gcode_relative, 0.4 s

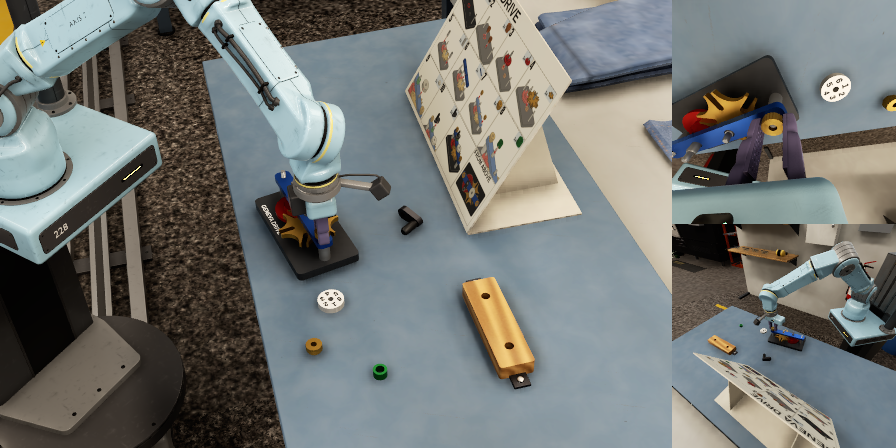R 656 78 76, 0 1 -100, 71 -70 0, 22. Camera 1344 -786 1064, -46 60 -66, 83 56 -7

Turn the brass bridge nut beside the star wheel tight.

G91 G1 X-4.5 Y-2.8 Z-0.2 A0.0 B0.0 C-24.7 S0.0
